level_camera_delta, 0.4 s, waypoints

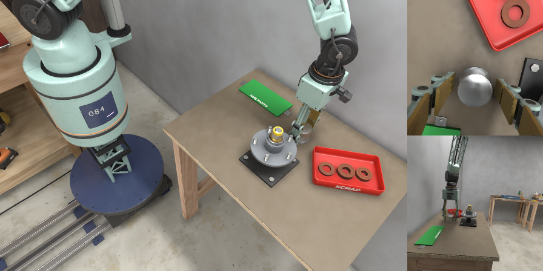R 332 769 637, 0 100 0, -73 0 -69, 78. Base. Camera 805, 0 78 63, 100 0 0

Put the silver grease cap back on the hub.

R500500500500500500460 B500500500
